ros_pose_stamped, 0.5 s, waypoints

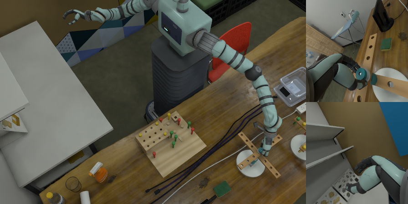R 524 -426 580, 97 -4 -22, -1 -99 15, 42, tips 13 12 104, 18 67 105, 3 67 105. L 42 812 247, -1 -1 -100, -66 -75 1, 32, tips 13 -17 104, 18 -62 105, 3 -61 106. Base. Camera 849 931 1809, -28 -41 -87, -80 60 -3
right_pose: {position: {x: 0.5242, y: -0.4262, z: 0.5800}, orientation: {x: 0.781, y: 0.046, z: 0.619, w: 0.062}}
right_gripper: {position: 0.0421}
right_thumb: {thumb_x: 0.0128, thumb_y: 0.0121, thumb_z: 0.1043}
right_index: {index_x: 0.0175, index_y: 0.0665, index_z: 0.1051}
right_middle: {middle_x: 0.0035, middle_y: 0.0672, middle_z: 0.1048}
left_pose: {position: {x: 0.0419, y: 0.8117, z: 0.2474}, orientation: {x: 0.935, y: -0.355, z: -0.006, w: 0.006}}
left_gripper: {position: 0.0319}
left_thumb: {thumb_x: 0.0132, thumb_y: -0.0172, thumb_z: 0.1045}
left_index: {index_x: 0.0179, index_y: -0.0621, index_z: 0.1052}
left_middle: {middle_x: 0.0035, middle_y: -0.0613, middle_z: 0.1058}
base: {forward: 0.0000, left: 0.0000, turn_left: 0.000}

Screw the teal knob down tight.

right_pose: {position: {x: 0.5238, y: -0.4269, z: 0.5799}, orientation: {x: 0.781, y: 0.046, z: 0.620, w: 0.062}}
right_gripper: {position: 0.0424}
right_index: {index_x: 0.0175, index_y: 0.0663, index_z: 0.1050}
right_middle: {middle_x: 0.0034, middle_y: 0.0670, middle_z: 0.1047}
left_pose: {position: {x: 0.0441, y: 0.8101, z: 0.2475}, orientation: {x: 0.991, y: 0.133, z: -0.001, w: 0.004}}
left_gripper: {position: 0.0395}
left_thumb: {thumb_x: 0.0132, thumb_y: -0.0134, thumb_z: 0.1045}
left_index: {index_x: 0.0179, index_y: -0.0651, index_z: 0.1051}
left_middle: {middle_x: 0.0035, middle_y: -0.0653, middle_z: 0.1058}
base: {forward: 0.0001, left: 0.0001, turn_left: 0.000}
